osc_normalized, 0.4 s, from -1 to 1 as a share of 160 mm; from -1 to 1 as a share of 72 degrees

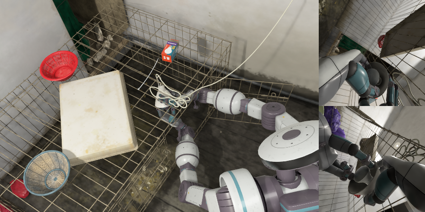R 946 358 494, 57 82 4, -72 48 50, 83, tips 21 8 153, 30 116 154, 6 106 155. L 912 364 443, 37 -5 93, -58 -79 19, 44, tips 22 -14 153, 21 -103 155, 8 -54 90. Camera -93 420 1975, 55 -1 -84, -18 -98 -11

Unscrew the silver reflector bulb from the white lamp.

[0.001, -0.001, 0.000, 0.000, 0.000, 0.000, -0.14, 0.000, 0.000, 0.000, 0.000, 0.000, 0.000, 0.000, 0.000, 0.000, 0.002, 0.002, -0.001, 0.369, 0.120, 0.491, 0.26, 0.000, 0.000, 0.000, 0.000, 0.000, 0.000, 0.000, 0.001, 0.006]
